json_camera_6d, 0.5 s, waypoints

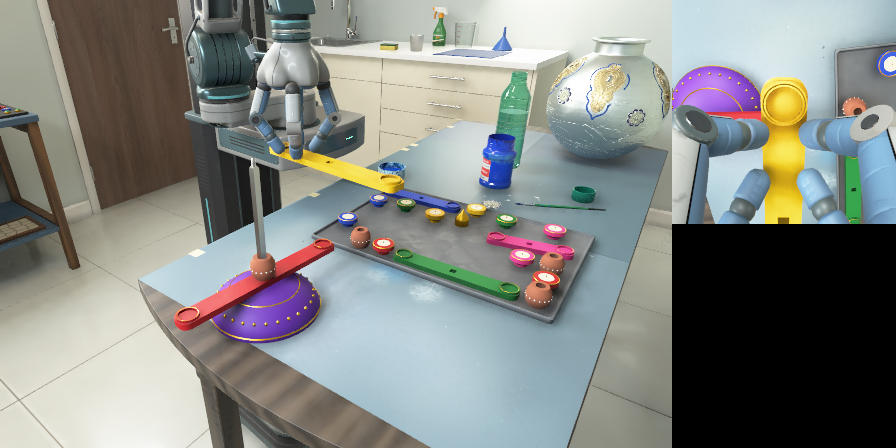R -64 -132 758, 1 89 45, 100 -3 3, 38, tips 0 -29 156, 29 0 156, 0 28 156, -29 0 156. Base. Camera 458, -1 -89 -45
{"arm": {"position": [-0.064, -0.132, 0.758], "rotation": [-0.035, -0.448, 0.894, 0.999, -0.026, 0.027], "gripper": 0.038, "thumb": [0.000, -0.029, 0.156], "index": [0.029, 0.000, 0.156], "middle": [0.000, 0.028, 0.156], "ring": [-0.029, 0.000, 0.156]}, "base": [0.000, 0.000, 0.000]}

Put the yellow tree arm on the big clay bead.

{"arm": {"position": [-0.165, -0.154, 0.672], "rotation": [-0.044, -0.447, 0.893, 0.999, -0.030, 0.034], "gripper": 0.024, "thumb": [0.000, -0.011, 0.148], "index": [0.002, 0.000, 0.142], "middle": [0.000, 0.000, 0.141], "ring": [-0.001, 0.000, 0.141]}, "base": [0.000, 0.000, 0.000]}
